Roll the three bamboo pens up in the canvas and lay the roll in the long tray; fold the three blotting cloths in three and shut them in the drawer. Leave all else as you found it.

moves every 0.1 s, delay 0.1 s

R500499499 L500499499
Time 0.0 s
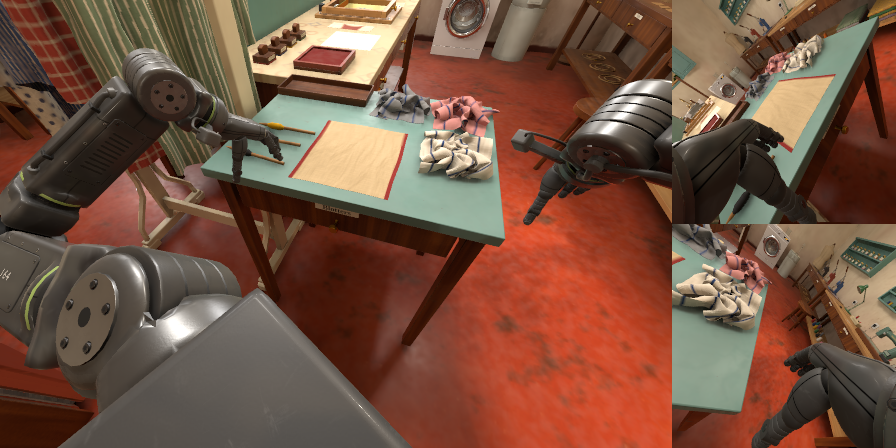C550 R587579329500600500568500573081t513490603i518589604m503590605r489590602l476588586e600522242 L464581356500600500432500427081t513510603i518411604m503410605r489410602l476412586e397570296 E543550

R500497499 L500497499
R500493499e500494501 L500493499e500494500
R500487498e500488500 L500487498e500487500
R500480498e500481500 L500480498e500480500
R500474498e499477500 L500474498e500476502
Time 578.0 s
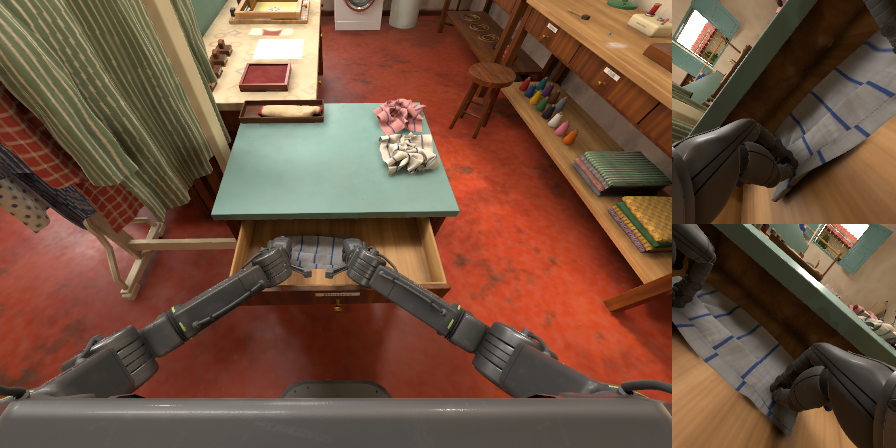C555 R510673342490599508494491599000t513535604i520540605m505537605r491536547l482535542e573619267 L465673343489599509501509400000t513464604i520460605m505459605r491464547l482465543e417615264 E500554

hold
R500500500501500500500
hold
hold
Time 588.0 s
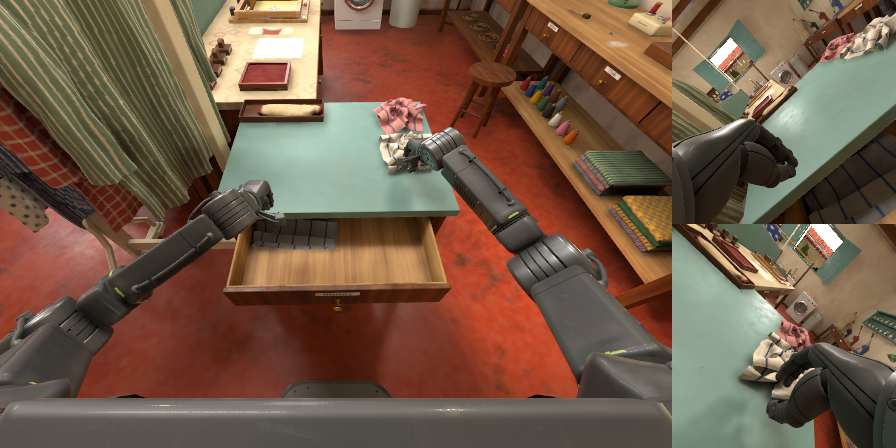C555 R553629395500598518498482598026t513520604i520559605m505559605r492534555l482533550e585593293 L460627354500597526501526403000t513464604i520458605m505458605r491465550l482466546e403601271 E500554

R483501512499501500500t500500501
hold
Lt500496499
hold
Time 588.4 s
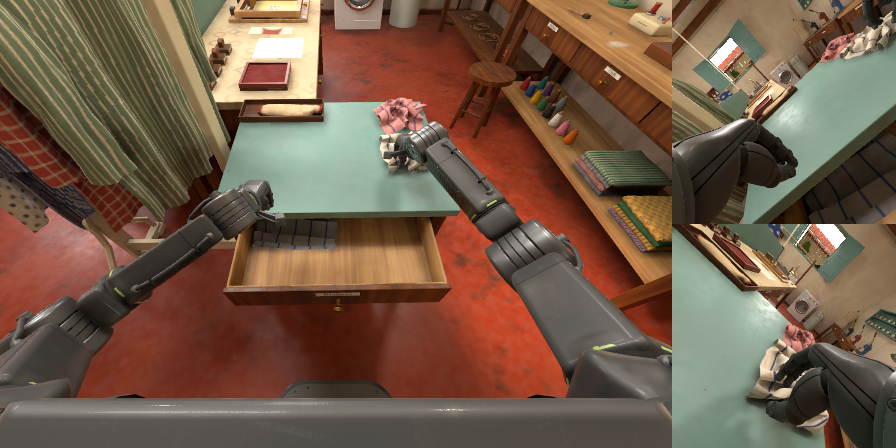C555 R548630399500599517499483599026t513520605i520558605m505558605r492534556l482533550e577591298 L460627354500597526501526403000t513464604i520458605m505458605r491465550l482466546e403601271 E500554

Rt500500499i500501500
R501500499i499500500
R501502501i499500500 Lt501497498
R500504504499499500500i500499500
R500507507498499500500
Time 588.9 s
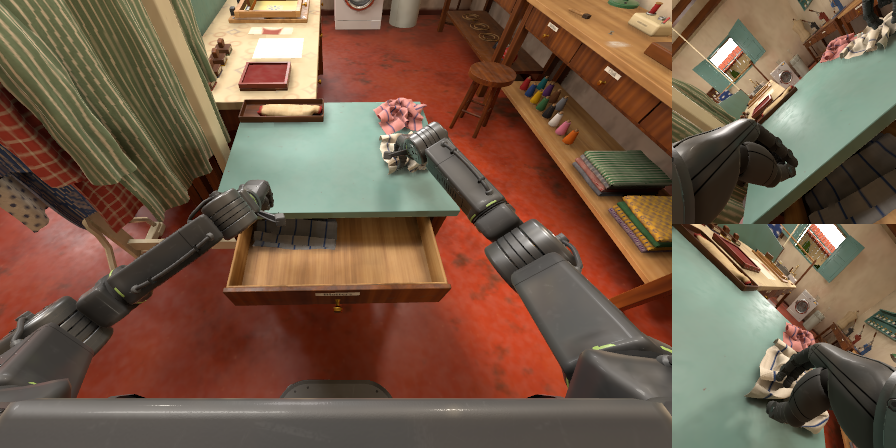C555 R548630399500599517499483599026t513520604i519558605m505558605r492534556l482533550e577591299 L460627354500597526501526403000t513464604i520458605m505458605r491465550l482466546e403601271 E500554

R500509509497499500500
R500511507497500500500
R500511504497500500500
R500511502
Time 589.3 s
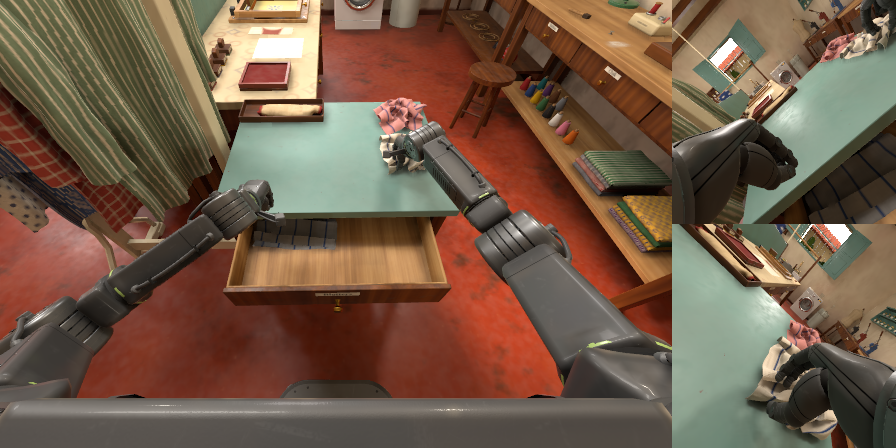C555 R548634402500599513498487599025t513520604i520558605m505558605r492534556l482533550e573589301 L460627354500597526501526403000t513464604i520459605m505458605r491465550l482466546e403601271 E500554

R501512500
R501512499
R501512499 Lt500496499
R500510499
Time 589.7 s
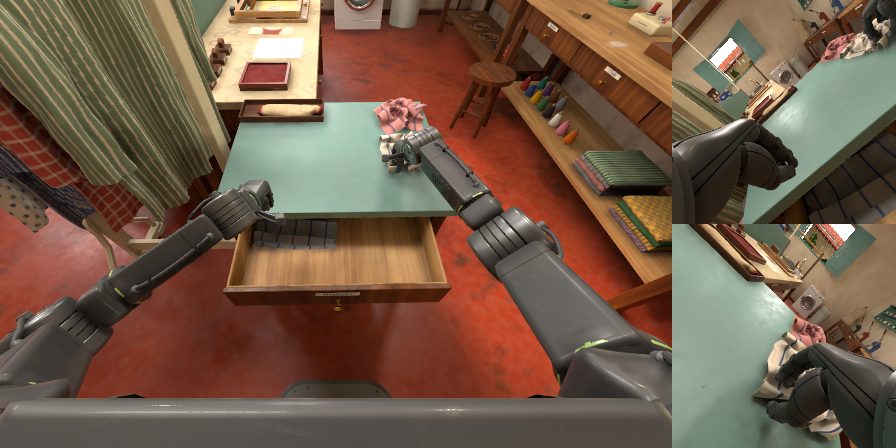C555 R548638403500599512498488599025t513520604i520558605m505558605r492534556l482533550e570588302 L460627354500597526501526403000t513464604i520459605m505458605r491465550l482466546e403601271 E500554

R500508499
hold
R500502498
hold
